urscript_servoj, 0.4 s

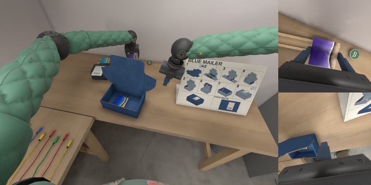R joints 104 48 -112 126 -90 65 -85, 626 -126 194, 4 17 -99, -31 -93 -17, 0. L joints 87 18 -105 58 81 -59 45, 1075 88 81, 35 -1 -94, -1 -100 0, 85. Torso joints 761. Base. Head 2 48. Camera 147 0 657, 66 2 -75, 3 -100 0
servoj([1.8216, 0.8311, -1.9553, 2.1980, -1.5646, 1.1396, -1.4851]) # right
rq_move(255) # right
servoj([1.5189, 0.3109, -1.8319, 1.0173, 1.4087, -1.0325, 0.7922]) # left
rq_move(57) # left
set_torso([0.761])
set_base([0.000, 0.000, 0.0000])
set_head([0.0341, 0.8371])

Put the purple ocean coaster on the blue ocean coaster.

servoj([1.8216, 0.8316, -1.9554, 2.1969, -1.5635, 1.1397, -1.4870]) # right
servoj([1.6215, 0.4929, -1.8437, 1.2899, 1.4191, -1.0830, 0.8218]) # left
rq_move(80) # left
set_base([0.000, 0.000, -0.0001])
set_head([0.0364, 0.8356])
